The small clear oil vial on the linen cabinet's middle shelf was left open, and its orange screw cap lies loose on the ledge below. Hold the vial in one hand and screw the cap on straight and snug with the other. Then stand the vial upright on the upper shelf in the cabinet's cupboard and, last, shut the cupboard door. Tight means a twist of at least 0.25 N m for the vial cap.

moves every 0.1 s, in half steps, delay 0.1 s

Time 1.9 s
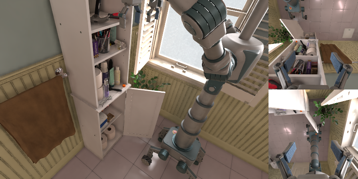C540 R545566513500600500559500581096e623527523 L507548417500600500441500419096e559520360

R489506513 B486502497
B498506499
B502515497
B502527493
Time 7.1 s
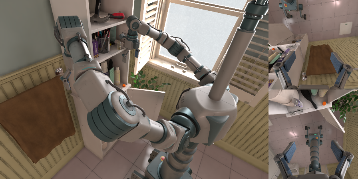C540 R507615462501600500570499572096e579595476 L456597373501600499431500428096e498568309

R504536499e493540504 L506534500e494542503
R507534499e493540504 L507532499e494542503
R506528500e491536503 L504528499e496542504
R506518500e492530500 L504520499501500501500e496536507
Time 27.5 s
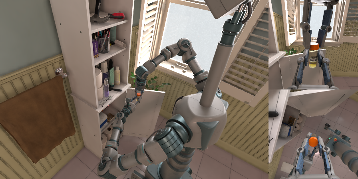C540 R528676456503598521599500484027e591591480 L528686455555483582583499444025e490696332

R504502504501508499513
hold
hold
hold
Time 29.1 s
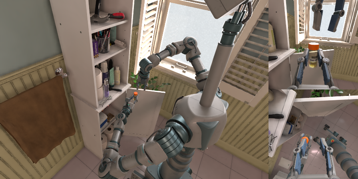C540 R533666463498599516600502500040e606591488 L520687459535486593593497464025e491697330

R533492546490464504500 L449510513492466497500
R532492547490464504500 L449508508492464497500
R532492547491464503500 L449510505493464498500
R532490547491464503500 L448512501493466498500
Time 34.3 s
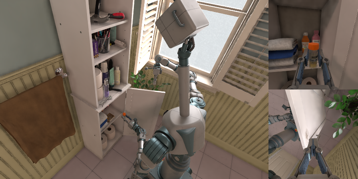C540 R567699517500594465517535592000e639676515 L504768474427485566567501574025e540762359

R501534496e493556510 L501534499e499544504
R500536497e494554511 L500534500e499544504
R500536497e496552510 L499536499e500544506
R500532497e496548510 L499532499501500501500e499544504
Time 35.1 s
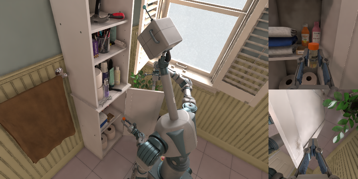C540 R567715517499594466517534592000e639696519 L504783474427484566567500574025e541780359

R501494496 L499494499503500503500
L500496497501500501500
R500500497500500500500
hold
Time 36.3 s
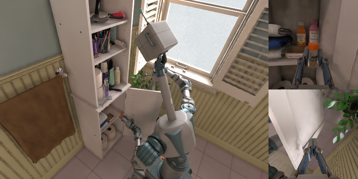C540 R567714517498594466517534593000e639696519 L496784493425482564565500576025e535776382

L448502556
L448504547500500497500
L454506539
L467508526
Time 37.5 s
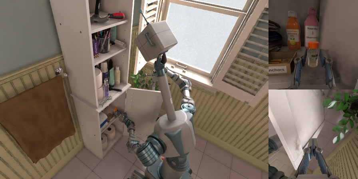C540 R567714517498594466517534592000e639696519 L482789508425483564565500576038e527765400

hold
L503494494
L509494489
L520494481
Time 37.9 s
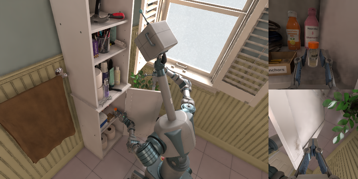C540 R567714517498594466517534592000e639696519 L483789507425483564565500576038e527766399

L532492472
L542488462
L549488456
L550490454
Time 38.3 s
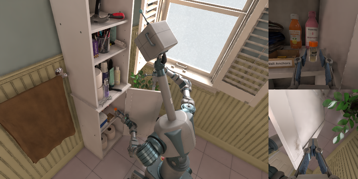C540 R567714517498594466517534592000e639696519 L491788500425483564565500576038e532772389

L544490460
L530492474
L516494485
hold
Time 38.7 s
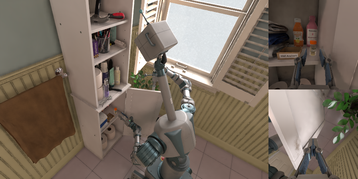C540 R567714517498594466517534592000e639696519 L498787495425483564565500576038e536776382

L503496497500500500500
hold
hold
R499496490 L504494485
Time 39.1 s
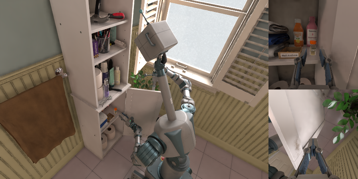C540 R567714517498594466517534592000e639696519 L498787494425483564565500576038e537776382

R499496482e500492500 L510490468
R499496467e511486497 L518486444
R499494453 L521482421499502499500
R498494438501504504500 L514484403497502497500
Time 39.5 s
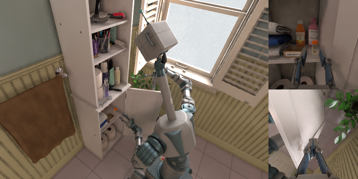C540 R567714511498594466517534593000e640694518 L502784483425484565565500576038e540779369

R494496425501506507500 L506484394497502497500
R490496415501508507500 L500484391497502497500
R483496405498510507500 L498486388497504497500
R473496403496512504500 L495486388497504497500
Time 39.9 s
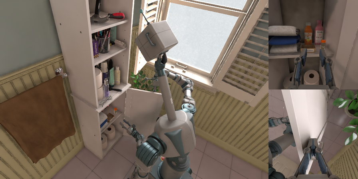C540 R565714493492594468521533592000e642694518 L502782460427489567568501574038e542781344

R466498405496512499500e457496511 L495486388497502497500
R459498409493510496500e439494512 L496488390496502496500
R452496413490510496500e426494510 L495488388496502496500
R443496418489512497500 L495486388497502497500
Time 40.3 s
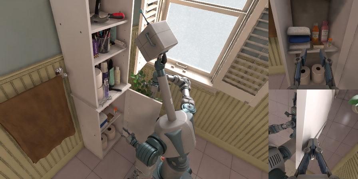C540 R558714476491593465528536589000e630692520 L501779439428493569569501572037e540775319

R436498423490514501500 L496486390497502497500
R432496430493514507500e419510500 L495486391497502494500
R429496435496512513500e425512497 L495488394497502494500
R430496445497514520500 L496490412497502497500
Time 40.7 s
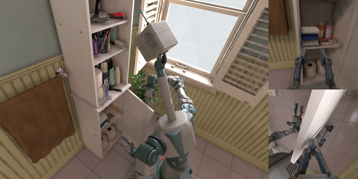C540 R542714459484591461536542583000e612693521 L501777413430499572572500570038e535761296

R434496455497516525500 L497492433499500499500
R438496465498516530500 L498494460500500500500
R440498472500514531500
R438496476502516531500 L499498496
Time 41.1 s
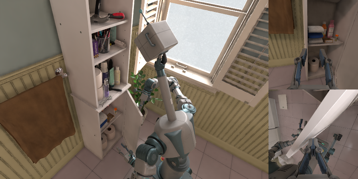C540 R530714452466587463536548580000e605694520 L500776404431500573573500569038e531753288

R438496479505516531500
R439496483509516530500
R441496488512516530500
R444496491518516527500
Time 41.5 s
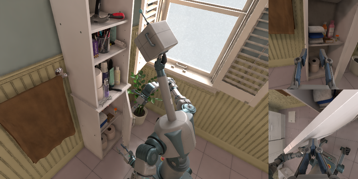C540 R517715448445579472535552578000e597695518 L500776404431500572572500569038e531753288

R445496495522516526500
R445496498526516524500e448486481
R445496501528516523500e445484478
R445496501528516520500
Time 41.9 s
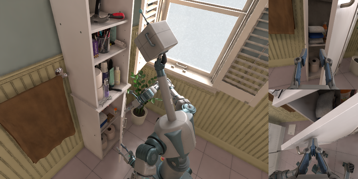C540 R505715446429570492535544582000e586692514 L500776404431500572572500569038e531753288

R446498505529516519500
R445496509532516516500
R448496509532516513500
R450496512531516512500
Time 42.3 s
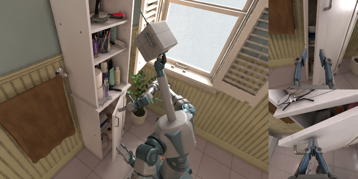C540 R491715448421559517541528587000e573689507 L500776404431500572572500569038e531754288

R456496515531516509500e454478464
R460496516527514505500
R463494516523512503500
R467498518518512499500
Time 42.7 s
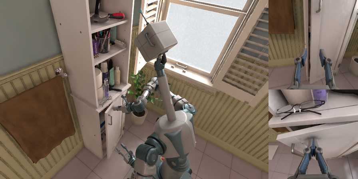C540 R483715450422552534548514587000e564685500 L500776404431500572572500569038e531753288

R469496516517510497500
R473496515514510497500e478488477
R477496514513508499500e482478478
R491496503510506499500e488480484
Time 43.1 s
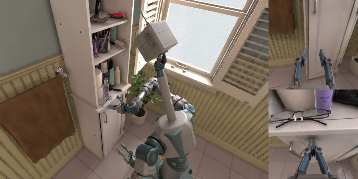C540 R476715454426548546554503584000e559682495 L500776404431500572572500569038e531754288

R511492492e493490490
R534488478e497494494
R551488467500500500540e497494494
R557490464500502500540e493494490
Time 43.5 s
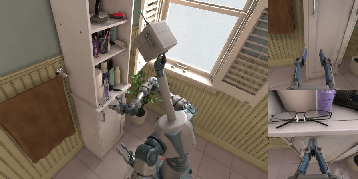C540 R479714451427547549556500583000e558679493 L500776404431500572572500569038e531753288

R553490465500502500540
R537494475500500500540
R521494488500500500525
R510496496
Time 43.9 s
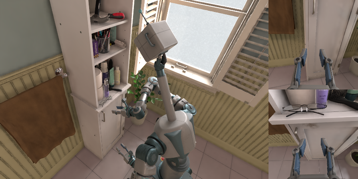C540 R489712445427547550556500583059e557678491 L500776404431500572572500569038e531753288

hold
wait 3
L503498500
R504498501 L504498501
hold
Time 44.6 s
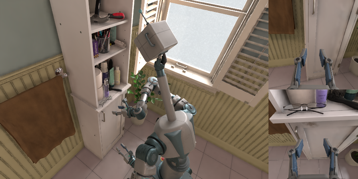C540 R489712445427547550556500583060e557678491 L500776404431500572572500569038e531754289

hold
hold
hold
hold
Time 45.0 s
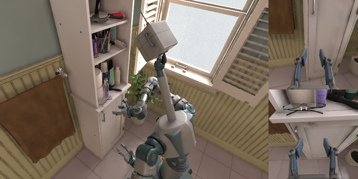C540 R489712445427547550556500583060e557678491 L500776404431500572572500569038e531754289

hold
hold
hold
hold
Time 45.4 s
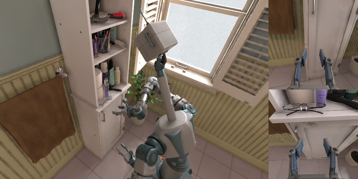C540 R489712445427547550556500583060e557678491 L500776404431500572572500569038e531754289

hold
hold
hold
hold
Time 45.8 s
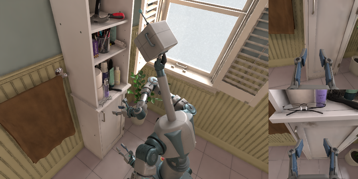C540 R489712445427547550556500583060e557678491 L500776404431500572572500569038e531754289

done
